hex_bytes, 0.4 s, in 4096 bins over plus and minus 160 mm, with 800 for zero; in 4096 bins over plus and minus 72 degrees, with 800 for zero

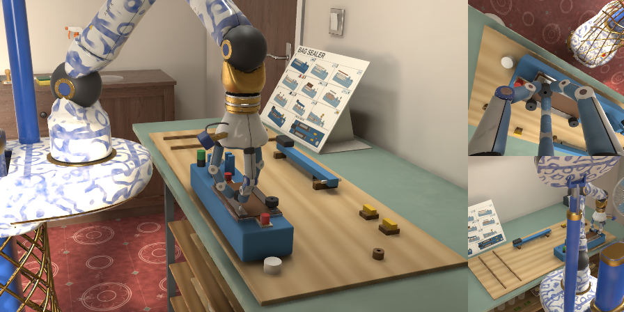R 17 350 835, -1 100 1, -33 -1 95, 18, tips 0 -17 146, 14 8 146, -15 9 146. Base. Camera 470, 1 32 95, 100 -2 0

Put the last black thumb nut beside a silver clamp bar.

8037F684A800800800F9A800800800800800800800800800800800800
